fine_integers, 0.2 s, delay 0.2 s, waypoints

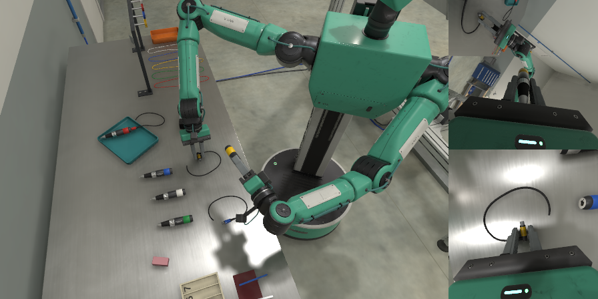R 393 -510 15, 27 19 -94, 60 -80 1, 21. L 524 -313 233, -68 -73 -1, 30 -29 91, 25. Camera 999 -200 936, -57 -19 -80, -31 95 0
39257,-51025,1474,-28491,-9493,-4936,2091,52420,-31339,23294,16344,-2595,-9116,2492

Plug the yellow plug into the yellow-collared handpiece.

39266,-51018,1274,-28457,-9563,-4889,8,52398,-31417,23255,16232,-2616,-9159,0
